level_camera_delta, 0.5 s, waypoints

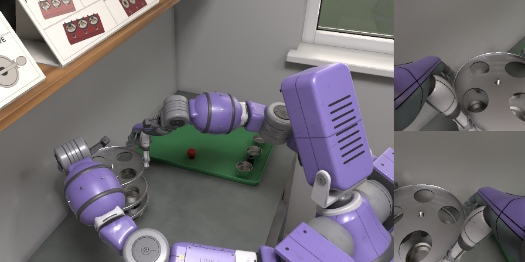R -183 774 999, -28 94 -21, -56 1 83, 72, tips 15 -13 123, 15 106 123, 7 43 74, -10 40 66. L -307 773 894, 23 95 22, 72 -1 -70, 72, tips 15 12 123, 15 -106 123, 6 -44 74, -10 -40 66. Base. Camera 952, 0 57 82, 100 0 0

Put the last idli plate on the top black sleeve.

R497504494500499501485t511515504i504485504m499501499r500500499 L506503505501502500485t508487504i505518505m500500500r500500500 B500500500
